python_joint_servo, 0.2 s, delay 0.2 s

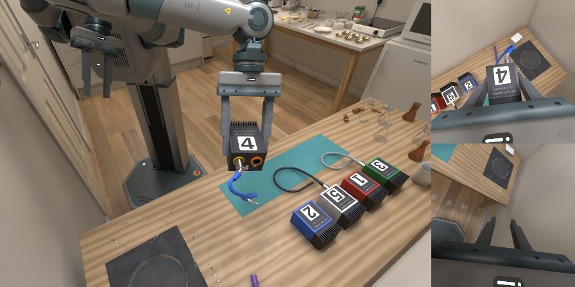R joints 150 -11 -105 127 -84 59 -105, 392 127 343, 59 4 -81, 71 -50 49, 42. L joints 117 -4 98 116 97 81 85, 515 585 316, 49 6 -87, 30 -95 10, 75. Torso joints 720. Camera 889 624 672, -72 -20 -67, -24 97 -4
right.servo_j([2.613, -0.198, -1.829, 2.219, -1.463, 1.038, -1.839])
right.gripper.move(0.042)
left.servo_j([2.046, -0.061, 1.705, 2.029, 1.691, 1.406, 1.481])
left.gripper.move(0.075)
torso.move(0.720)

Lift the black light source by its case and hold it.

right.servo_j([2.599, -0.209, -1.806, 2.293, -1.739, 1.094, -1.932])
left.servo_j([2.133, -0.112, 1.736, 2.152, 1.543, 1.576, 1.145])
left.gripper.move(0.065)
